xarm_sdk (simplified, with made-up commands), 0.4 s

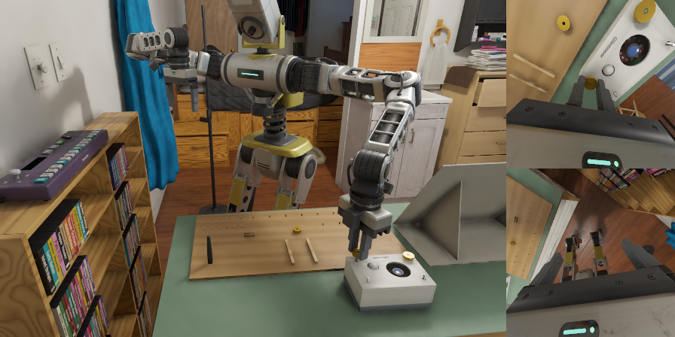R 320 -118 327, 0 0 -100, 0 -100 0, 110. L 390 547 98, 0 0 -100, 41 91 0, 22. Base. Camera 1013 748 569, -71 -58 -40, -63 78 0
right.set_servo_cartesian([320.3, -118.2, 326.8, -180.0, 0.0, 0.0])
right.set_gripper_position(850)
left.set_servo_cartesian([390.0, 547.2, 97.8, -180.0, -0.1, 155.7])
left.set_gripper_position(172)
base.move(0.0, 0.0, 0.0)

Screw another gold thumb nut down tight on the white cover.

right.set_servo_cartesian([320.3, -118.3, 326.8, -180.0, 0.0, 0.0])
left.set_servo_cartesian([390.0, 547.0, 83.2, -180.0, 0.4, 155.7])
left.set_gripper_position(120)
